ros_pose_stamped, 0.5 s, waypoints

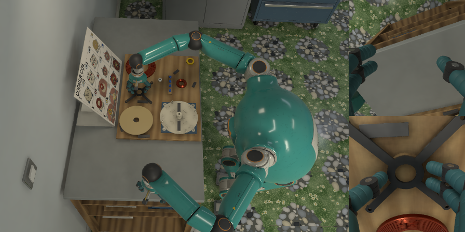R 648 -201 44, 0 0 -100, 99 12 0, 48, tips 0 -33 145, 12 32 147, -12 32 147. L 475 374 151, 0 0 -100, 97 -26 0, 77, tips 0 48 146, 12 -46 147, -12 -46 147. Base. Camera 383 821 1552, 3 -51 -86, -99 -14 4
right_pose: {position: {x: 0.6478, y: -0.2007, z: 0.0439}, orientation: {x: -0.661, y: -0.750, z: 0.000, w: 0.002}}
right_gripper: {position: 0.0482}
right_thumb: {thumb_x: 0.0000, thumb_y: -0.0332, thumb_z: 0.1453}
right_index: {index_x: 0.0115, index_y: 0.0320, index_z: 0.1467}
right_middle: {middle_x: -0.0115, middle_y: 0.0322, middle_z: 0.1466}
left_pose: {position: {x: 0.4747, y: 0.3739, z: 0.1508}, orientation: {x: -0.794, y: -0.609, z: 0.000, w: 0.000}}
left_gripper: {position: 0.0768}
left_thumb: {thumb_x: 0.0000, thumb_y: 0.0475, thumb_z: 0.1456}
left_index: {index_x: 0.0115, index_y: -0.0464, index_z: 0.1467}
left_middle: {middle_x: -0.0115, middle_y: -0.0464, middle_z: 0.1467}
base: {forward: 0.0000, left: 0.0000, turn_left: 0.000}

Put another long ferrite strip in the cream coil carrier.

right_pose: {position: {x: 0.6478, y: -0.2003, z: 0.0411}, orientation: {x: -0.661, y: -0.750, z: 0.000, w: 0.002}}
right_gripper: {position: 0.0385}
right_thumb: {thumb_x: 0.0000, thumb_y: -0.0287, thumb_z: 0.1453}
right_index: {index_x: 0.0115, index_y: 0.0275, index_z: 0.1467}
right_middle: {middle_x: -0.0115, middle_y: 0.0277, middle_z: 0.1465}
left_pose: {position: {x: 0.4748, y: 0.3741, z: 0.1507}, orientation: {x: -0.794, y: -0.608, z: 0.000, w: 0.000}}
left_gripper: {position: 0.0771}
left_thumb: {thumb_x: 0.0000, thumb_y: 0.0479, thumb_z: 0.1456}
left_index: {index_x: 0.0115, index_y: -0.0468, index_z: 0.1467}
left_middle: {middle_x: -0.0115, middle_y: -0.0468, middle_z: 0.1467}
base: {forward: -0.0002, left: -0.0002, turn_left: 0.000}
